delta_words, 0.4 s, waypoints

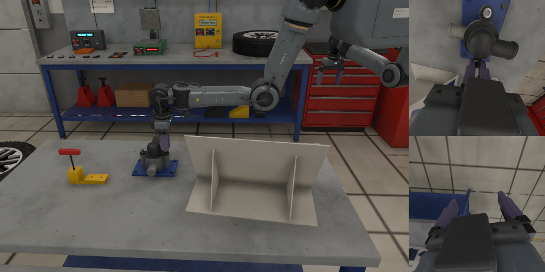R 625 499 1524, -3 100 9, 98 1 17, 94. L -162 586 1037, 0 100 0, 7 0 100, 12. Base. Camera 1554, -1 47 89, 100 2 0

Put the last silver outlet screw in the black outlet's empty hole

R right 0 L right 1 down 10 close 12
